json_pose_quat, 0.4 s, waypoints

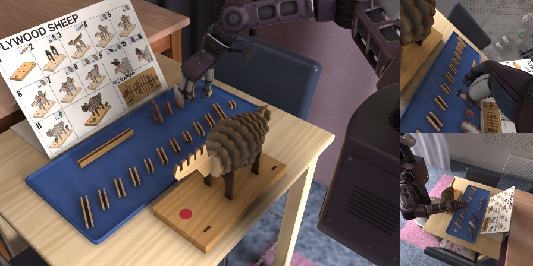R 535 -118 137, 8 -2 -100, 24 97 0, 17, tips 18 27 104, 18 56 105, 3 57 105, -8 34 55, -18 33 50. Base. Camera -8 492 712, 50 -57 -65, -75 -66 0
{"arm": {"position": [0.535, -0.118, 0.137], "rotation": [0.039, 0.123, 0.992, -0.004], "gripper": 0.017, "thumb": [0.018, 0.027, 0.104], "index": [0.018, 0.056, 0.105], "middle": [0.003, 0.057, 0.105], "ring": [-0.008, 0.034, 0.055], "little": [-0.018, 0.033, 0.050]}, "base": [0.000, 0.000, 0.000]}

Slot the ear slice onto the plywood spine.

{"arm": {"position": [0.658, -0.093, 0.083], "rotation": [0.084, 0.238, 0.967, -0.017], "thumb": [0.018, 0.026, 0.105], "index": [0.018, 0.055, 0.105], "middle": [0.004, 0.057, 0.105], "ring": [-0.008, 0.034, 0.056]}}
